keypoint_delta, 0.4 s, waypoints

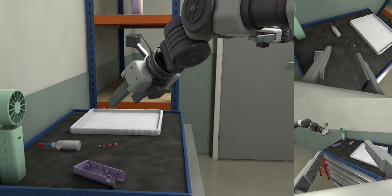R 342 3 1089, -82 7 -56, -57 -11 81, 104. L -53 144 683, -55 59 59, 74 2 67, 56. Camera 308, 0 20 98, 100 0 0

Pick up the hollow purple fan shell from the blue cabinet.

R500500500500500500500500500 L499574457482533460511536434
